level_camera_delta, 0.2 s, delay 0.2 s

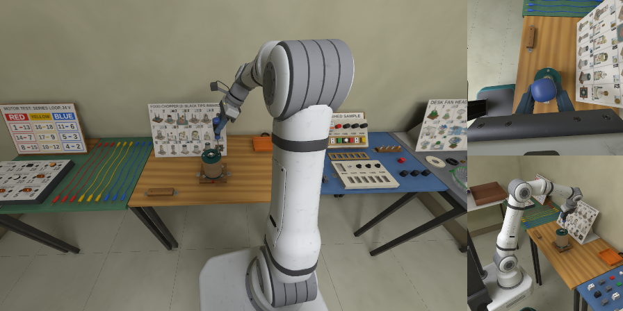R -68 406 568, -51 85 -9, -18 -1 98, 33. Base. Camera 711, 0 71 71, 100 0 0

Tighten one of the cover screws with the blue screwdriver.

R501504499499526500467 B500500500
